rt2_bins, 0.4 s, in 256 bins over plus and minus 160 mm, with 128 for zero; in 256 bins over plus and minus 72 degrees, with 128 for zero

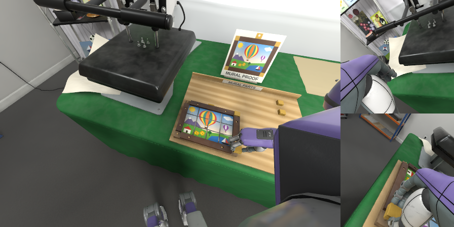R 219 -312 61, 3 3 -100, 58 81 4, 23, tips 14 29 124, 23 66 125, 7 67 125, -10 43 55. L 357 239 408, 0 0 -100, -100 0 0, 96, tips 15 12 123, 21 -106 124, 4 -106 125, -13 -107 122. Base. Head -16 57. Camera 158 -19 519, 52 -15 -84, -28 -96 0

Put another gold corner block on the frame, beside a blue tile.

0 127 128 123 128 128 129 234 128 128 128 128 128 128 128 128 128 128 128 128 128 128 128 128 128 128 0 128 128 128 128 128 128 128 128 128 128 128 128 128 128 128 128 128
